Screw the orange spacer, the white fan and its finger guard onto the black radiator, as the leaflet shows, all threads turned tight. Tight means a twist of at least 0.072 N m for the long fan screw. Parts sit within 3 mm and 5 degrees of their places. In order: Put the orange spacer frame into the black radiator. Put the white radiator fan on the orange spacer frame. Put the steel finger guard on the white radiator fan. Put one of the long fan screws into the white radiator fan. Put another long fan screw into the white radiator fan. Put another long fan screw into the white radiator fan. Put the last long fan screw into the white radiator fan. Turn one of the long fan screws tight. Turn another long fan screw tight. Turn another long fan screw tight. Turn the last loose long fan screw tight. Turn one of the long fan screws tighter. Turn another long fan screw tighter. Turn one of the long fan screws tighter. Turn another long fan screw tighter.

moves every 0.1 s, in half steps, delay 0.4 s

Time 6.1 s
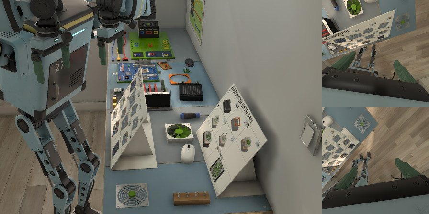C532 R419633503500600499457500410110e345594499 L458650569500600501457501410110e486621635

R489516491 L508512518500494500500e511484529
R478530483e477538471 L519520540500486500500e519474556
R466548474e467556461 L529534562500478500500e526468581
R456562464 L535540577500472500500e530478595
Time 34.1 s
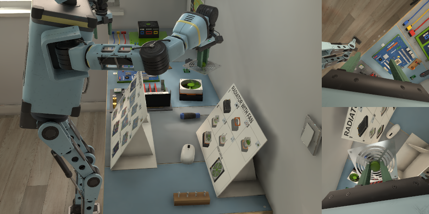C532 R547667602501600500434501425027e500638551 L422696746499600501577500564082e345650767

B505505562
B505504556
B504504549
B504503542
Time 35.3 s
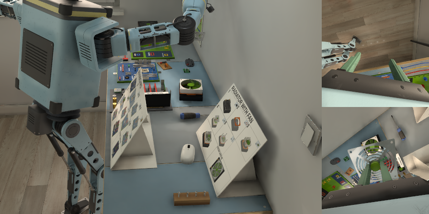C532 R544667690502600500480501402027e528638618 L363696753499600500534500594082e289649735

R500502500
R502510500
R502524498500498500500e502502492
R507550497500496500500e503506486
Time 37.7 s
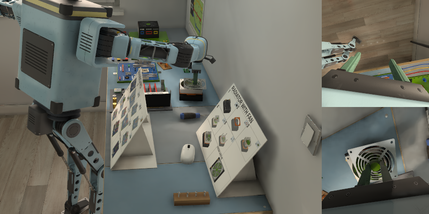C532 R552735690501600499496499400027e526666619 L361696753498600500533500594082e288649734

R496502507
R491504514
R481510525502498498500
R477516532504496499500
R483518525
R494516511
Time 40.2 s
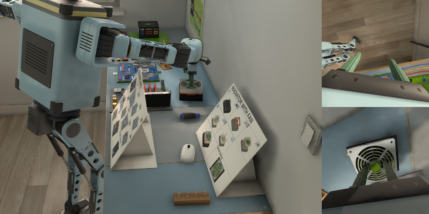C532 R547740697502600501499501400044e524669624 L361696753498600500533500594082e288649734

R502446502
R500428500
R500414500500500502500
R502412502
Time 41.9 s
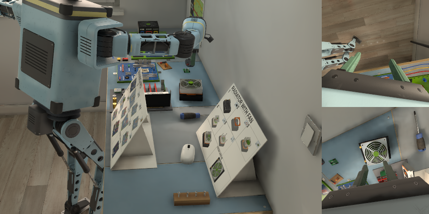C532 R548709696502600501498501400044e527655620 L361696753498600500533500594082e288649735

B492483436
B492481430
B491480426
B491479424
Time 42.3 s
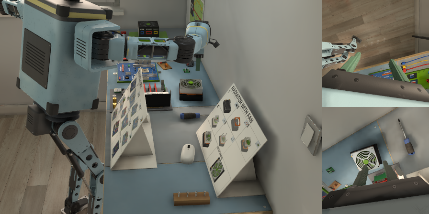C532 R554709677502600500488500401044e527655603 L375696752499600500543500590082e300649741

B491479424
B491480426
B491482431
B492484437
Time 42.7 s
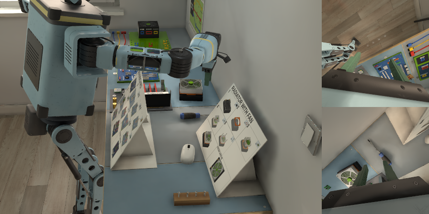C532 R562709635502600500467501405044e520655569 L402696746499600501561500580082e327649751

B493485445
B495488455
B496491466
B498494478
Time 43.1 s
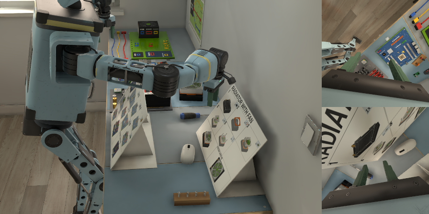C532 R561709588502600500447501415044e504655534 L430696732499600501577500564082e357649754

B499497490
hold
hold
hold
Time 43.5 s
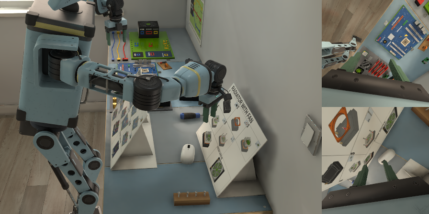C532 R555709562502600500436501423044e491655514 L444696722499600501585500553082e377649753

hold
hold
R494504489500500500496
R486510474500498500500
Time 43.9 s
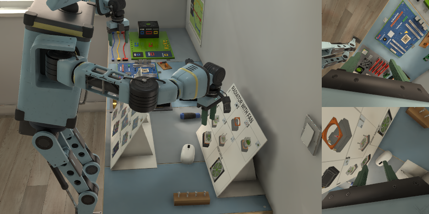C532 R553709557502600499434501425044e489655511 L447696720499600501586500551082e379649753

R477518449500496500500
R466526429500494500500
R458532414500494500500
R454532407502494499500
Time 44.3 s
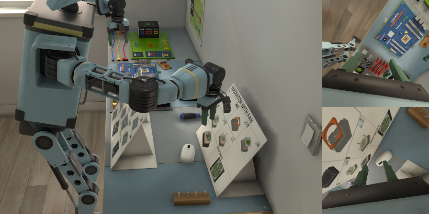C532 R553709556502600499434501425039e488655511 L447696720499600501586500551082e379649753

R453532405503492501500
R453534405501492502500
R453534405500492500500
R454534407500492500500
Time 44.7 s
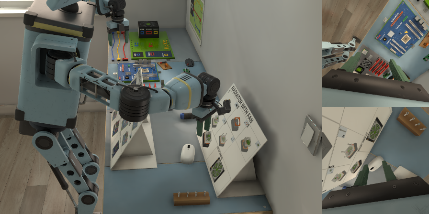C532 R546715541502600499437501422040e480657498 L447696720499600501586500551082e379649753

R456534406500494500500
R456534406500494500500
R456532410500494500500
R461528423498494501500
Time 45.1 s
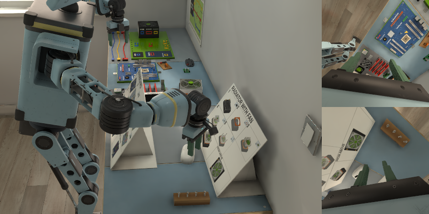C532 R536722520502600500442501419040e467658483 L447696720499600501586500551082e379649753

R475524450
R489520476500498500500
R498514492
R499508498
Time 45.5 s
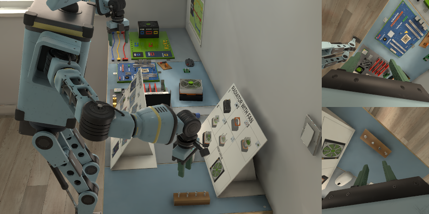C532 R526730500502600501446502416040e454657474 L447696720499600501586500551082e379649753

hold
hold
hold
hold
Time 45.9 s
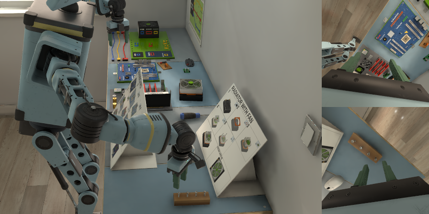C532 R523735493501600501448501415040e450657472 L447696720499600501586500551082e379649753

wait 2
R500512500500500500480
R500524500
R497540499498500501500
R497548499497500499500
R499542498
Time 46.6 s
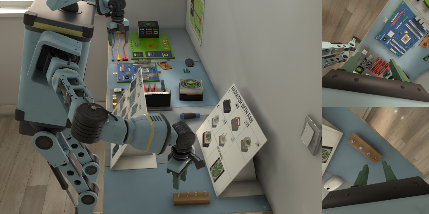C532 R523735493501600501448501415040e450658472 L447696720499600501586500551082e379649753

R500526500
R500512500
hold
hold
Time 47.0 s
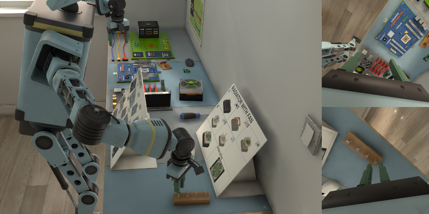C532 R523743493501600500448500415020e452660474 L447696720499600501586500551082e379649753

hold
R500500500500500500480
hold
hold
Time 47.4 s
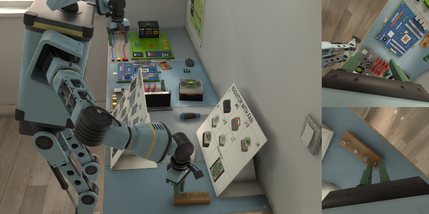C532 R523746493502600500448501415020e452662474 L447696720499600501586500551082e379649753

hold
R500496500
R500490500
R500482500
R500474500e498484496
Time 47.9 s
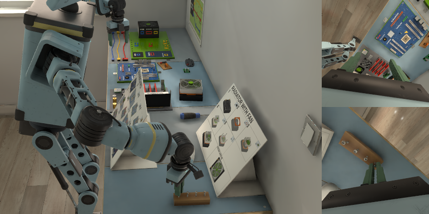C532 R523746493502600500448501415008e452662474 L447696720499600501586500551082e379649753

R500472500
R500478500
R500488500
hold
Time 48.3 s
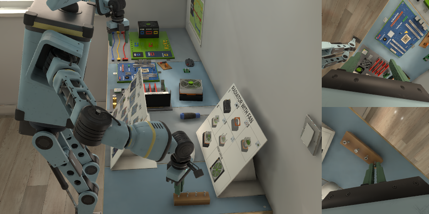C532 R523744493502600500448501415008e452661474 L447696720499600501586500551082e379649753

hold
hold
R500490500
R500474500
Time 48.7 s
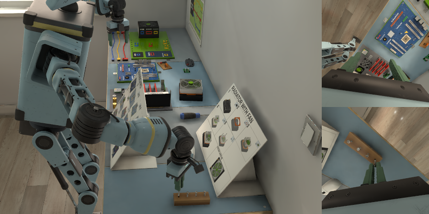C532 R523739493502600500448501415008e451658473 L447696720499600501586500551082e379649753

R500448500
R501428502
R501412502
R501404502
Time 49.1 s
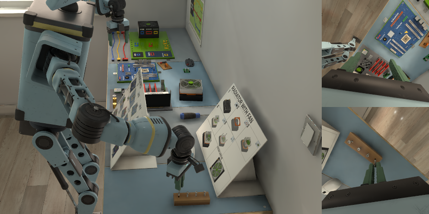C532 R523739493502600500448501415008e451658473 L447696720499600501586500551082e379649753

R501406502
R502420499
R502444499
R500466500
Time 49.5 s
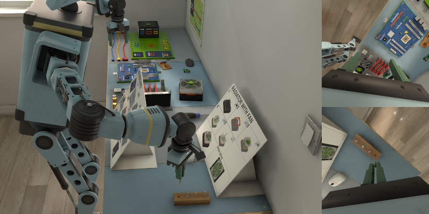C532 R523724493502600499448501415008e448654471 L447696720499600501586500551082e379649753

R500484500
hold
hold
R501500502
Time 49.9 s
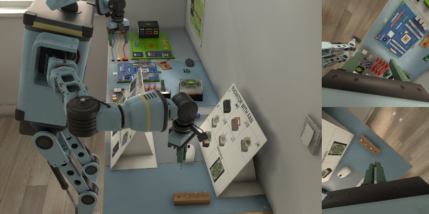C532 R523706493502600499448500415008e447650470 L447696720499600501586500551082e379649753

hold
B500501503
B501503510
R500500500 B503506521
B505510532
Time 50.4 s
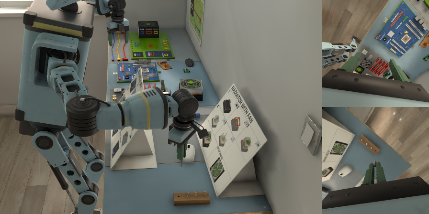C532 R523704493502600499448500415008e447650470 L447696720499600501586500551082e379649753

B506514542
B506516551
B507518559
B508521566
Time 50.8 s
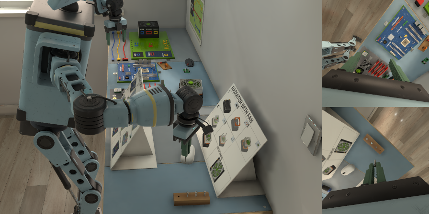C532 R528704500502600500452501413008e452650473 L442696723499600501584500555082e375649753

B509523571
B509523575
B509524578
B509525578
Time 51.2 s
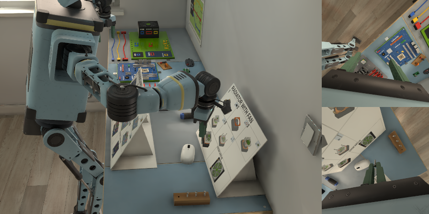C532 R546704530502600500467500406008e474650490 L425696736499600501574500568082e355649755

B509524577
B509523575
B509522571
B508521566
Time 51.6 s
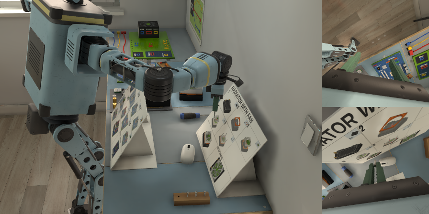C532 R562704578502600500489500401008e501650521 L397696750499600501556500583082e325649752

B507518559
B506516551
B505513541
B504510531
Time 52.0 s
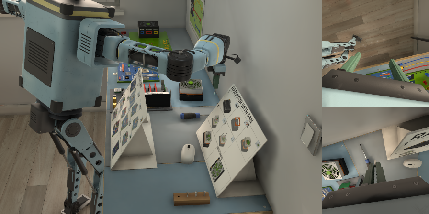C532 R567704625502600500512500401008e521650557 L368696757499600500536500593082e297649742

B503506521
B502503510
hold
hold
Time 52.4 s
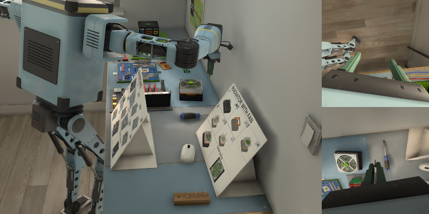C532 R565704654502600500525500403008e529650584 L349696757499600500523500597082e278649731

hold
hold
hold
R492506506500492500500
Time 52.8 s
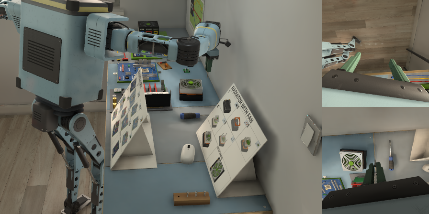C532 R564704662502600501529500404008e530650591 L344696757498600500520500598082e274649728

R483512513500482500500
R466524524498468499500
R451534536497454501500
R440542544497442501500
R431544550498434499500
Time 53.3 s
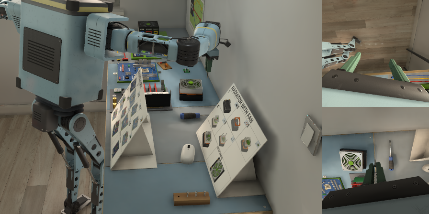C532 R563705663502600501531500405008e530650591 L344696757498600500520500598082e274649729

R429548551498432499500
R431548550498434499500
R437546545499440502500
R446540538499450502500
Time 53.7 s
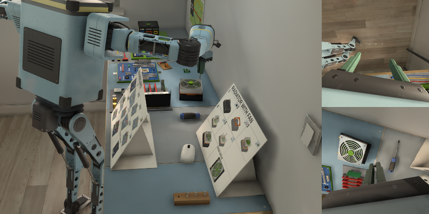C532 R553712670502600500560499420008e531653595 L344696757498600500520500598082e274649729

R469532523500470500500
R487522508500488500500
R497512501
R500508500
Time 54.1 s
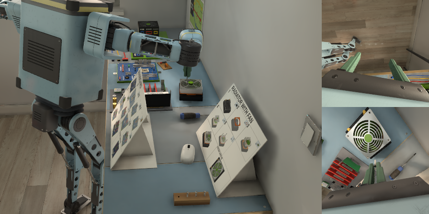C532 R538722680502600499591497459008e533658604 L344696757498600500520500598082e274649729

hold
hold
hold
hold
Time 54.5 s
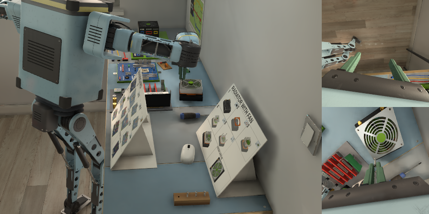C532 R534727683502600499596497472008e533660607 L344696757498600500520500598082e274649729

hold
R500502500
R498506499503500499500
R496510499
R499510497504500501500
R501510498
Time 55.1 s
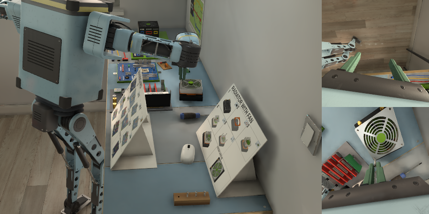C532 R534728683502600499596497472008e533660607 L344696757498600500520500598082e274649729

R501508498
R500510500e501496503
R500510500
R500510500
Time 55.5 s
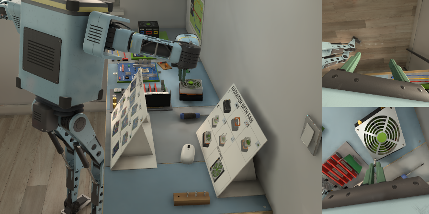C532 R534730683502600501596498472008e532661606 L344696757498600500520500598082e274649729

R500514500
R500500500
hold
hold
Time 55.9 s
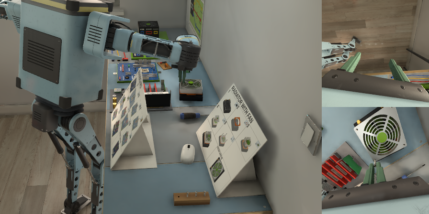C532 R534731683502600501596498472008e532660606 L344696757498600500520500598082e274649729

hold
hold
hold
R501496498
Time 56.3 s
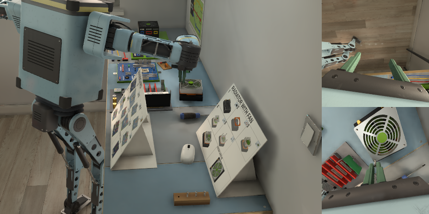C532 R534731683502600501596498472008e532661607 L344696757498600500520500598082e274649729

R501492498
R500494500
hold
hold
hold
